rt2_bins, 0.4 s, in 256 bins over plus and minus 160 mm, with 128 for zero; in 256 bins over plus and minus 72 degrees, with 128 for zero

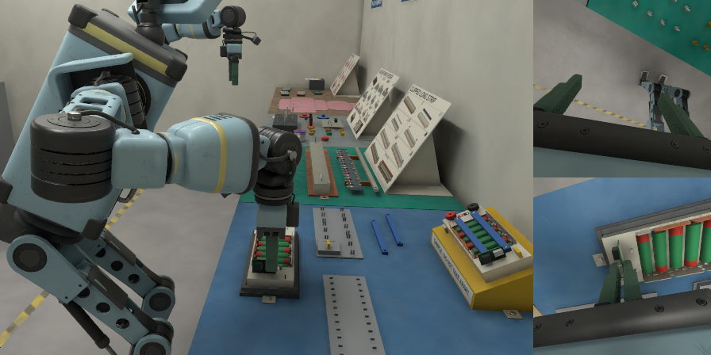R 350 -455 854, 0 0 -100, 23 97 0, 6. L 365 446 1071, 0 0 -100, 0 -100 0, 110. Base. Camera 220 -1155 1257, 16 93 -32, 99 -16 2

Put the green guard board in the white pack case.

0 128 128 125 128 128 128 255 128 128 128 128 128 128 0 128 128 128
